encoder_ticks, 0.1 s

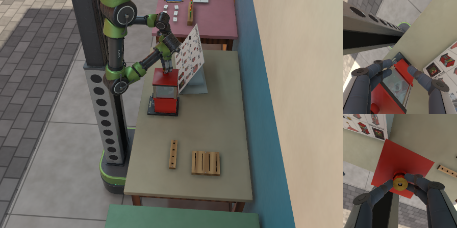R joints -40 -16 128 41 -102 112, 246 10 311, -1 0 -100, 50 -87 -1, 21, tips 0 -20 145, 12 18 146, -12 19 146. L joints -11 -40 137 -13 -85 -131, 197 182 268, -29 -25 -92, 72 58 -39, 32, tips 0 25 145, 12 -24 146, -12 -24 147. Torso joints 827. Base. Camera 405 -1455 1538, -6 67 -74, 100 9 0
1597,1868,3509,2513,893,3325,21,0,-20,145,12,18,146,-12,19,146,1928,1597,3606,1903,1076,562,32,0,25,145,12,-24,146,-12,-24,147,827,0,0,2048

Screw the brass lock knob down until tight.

1596,1855,3520,2495,933,3370,5,0,11,128,12,-4,136,-12,-5,135,1926,1597,3605,1903,1075,564,32,0,24,145,12,-24,147,-12,-24,147,827,0,0,2048
